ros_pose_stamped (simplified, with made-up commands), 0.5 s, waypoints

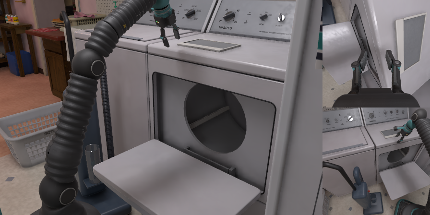R 506 -395 965, 41 -26 -88, 48 -76 44, 48. Camera -739 -342 1184, 92 0 -39, -1 -100 -2
pose: {position: {x: 0.5060, y: -0.3950, z: 0.9651}, orientation: {x: 0.924, y: 0.292, z: 0.161, w: 0.190}}
gripper: {position: 0.0482}

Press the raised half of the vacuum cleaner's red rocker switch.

pose: {position: {x: 0.5109, y: -0.3133, z: 0.9028}, orientation: {x: 0.959, y: 0.198, z: 0.202, w: 0.036}}
gripper: {position: 0.0082}
